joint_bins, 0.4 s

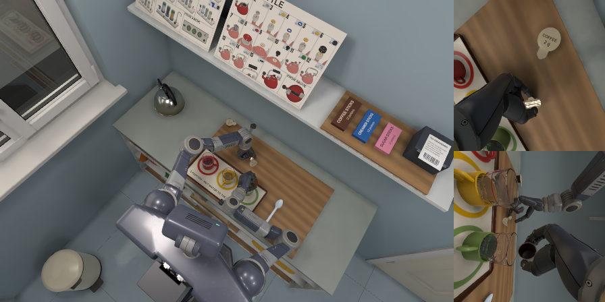R joints 12 58 -93 106 -9 -92 28, 497 5 960, 63 -46 -63, 69 71 17, 31, tips 14 22 124, 24 68 126, 6 68 125, -10 43 56, -22 41 51. L joints 15 87 -115 41 115 -67 122, 646 108 867, 12 -70 -70, 12 -69 71, 14, tips 15 -26 124, 15 -68 125, 6 -42 72, -10 -40 64, -21 -40 58. Torso joints 580. Base. Camera -9 -112 2347, 36 22 -91, 61 -79 5

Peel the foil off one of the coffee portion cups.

147 119 170 105 154 172 162 42 128 128 128 128 128 128 128 128 128 128 128 128 128 128 128 179 153 135 189 140 138 141 34 128 128 128 128 128 128 128 127 129 128 128 129 128 128 128 128 128 128 128
